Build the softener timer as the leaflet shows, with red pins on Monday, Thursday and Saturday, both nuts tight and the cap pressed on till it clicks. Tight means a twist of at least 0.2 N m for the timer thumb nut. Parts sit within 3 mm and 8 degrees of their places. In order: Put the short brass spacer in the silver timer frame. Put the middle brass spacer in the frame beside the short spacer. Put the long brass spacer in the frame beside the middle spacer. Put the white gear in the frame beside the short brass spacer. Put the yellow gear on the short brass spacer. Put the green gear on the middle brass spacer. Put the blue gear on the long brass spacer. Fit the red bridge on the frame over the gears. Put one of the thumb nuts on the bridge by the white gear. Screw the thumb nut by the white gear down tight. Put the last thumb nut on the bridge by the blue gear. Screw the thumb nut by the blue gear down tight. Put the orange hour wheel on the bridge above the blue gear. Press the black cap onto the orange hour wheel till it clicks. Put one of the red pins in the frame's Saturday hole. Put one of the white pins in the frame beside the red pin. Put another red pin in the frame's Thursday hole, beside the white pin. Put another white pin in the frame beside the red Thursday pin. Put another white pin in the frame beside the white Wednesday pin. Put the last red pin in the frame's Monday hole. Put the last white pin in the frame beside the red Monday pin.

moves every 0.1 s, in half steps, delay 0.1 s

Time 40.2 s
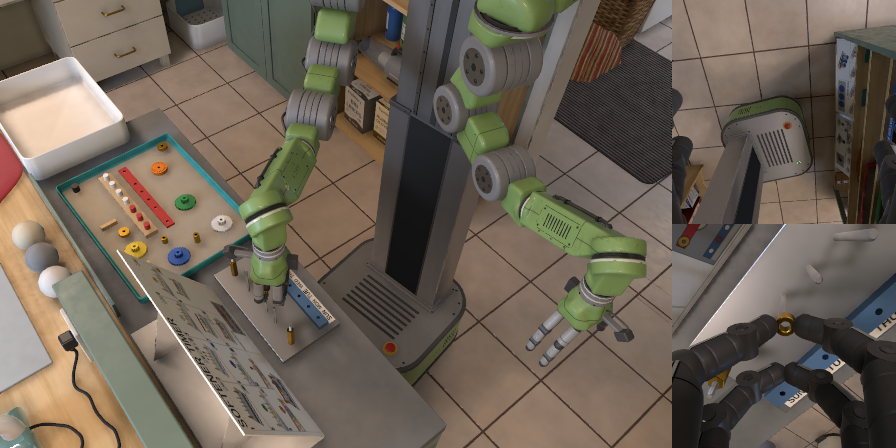C551 R475757416500600500514500599009t518489646i518514646m482506646r482494646e493702491 L617749389500600500414500449126t518574647i518426647m482426647r482574647e589708458

hold
R497504500
R499508502
R500510503
hold
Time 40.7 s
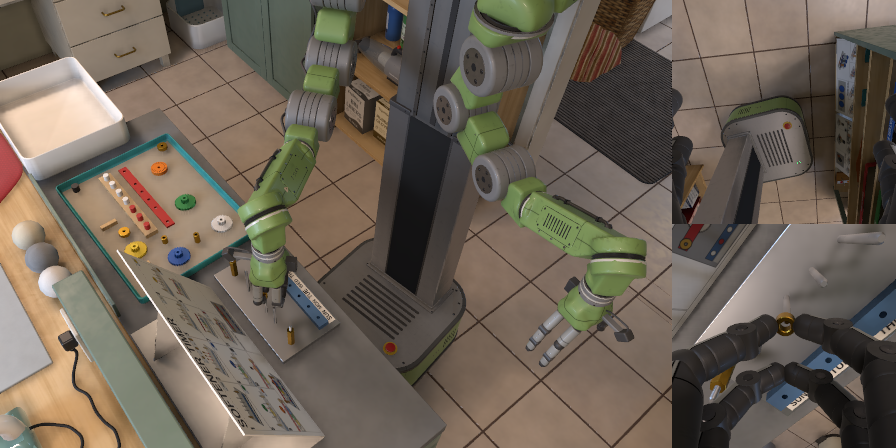C551 R475758416500600500514500599009t518489646i518514646m482506646r482494646e493702491 L617749389500600500414500449126t518574647i518426647m482426647r482574647e589708458

hold
hold
hold
hold
R499500504
